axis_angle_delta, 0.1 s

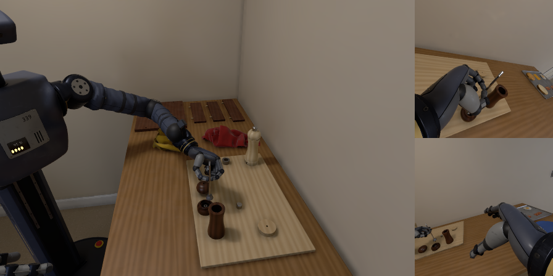R 572 -228 1171, 20 81 -56, 93 2 36, 96, tips 15 -12 123, 21 106 124, 4 106 125, -13 107 122, -28 104 102. L 629 244 1001, 51 -71 -48, -80 -60 4, 0, tips 17 -36 107, 20 -51 108, 7 -44 65, -10 -43 57, -22 -42 52. Base. Camera 929 -285 1537, -43 74 -52, 86 50 -1

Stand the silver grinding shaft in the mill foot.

right position: 0.0 0.0 0.0; rotation: -0.61 0.16 -0.77 0.1
left position: -1.5 -0.2 -1.7; rotation: -0.31 0.24 -0.92 0.4; thumb: 0.0 -0.4 -0.2; index: 0.0 0.3 -0.2; middle: 0.0 0.0 0.0; ring: 0.0 0.0 0.0; little: 0.0 0.0 0.0
base: 0.0 0.0 0.0
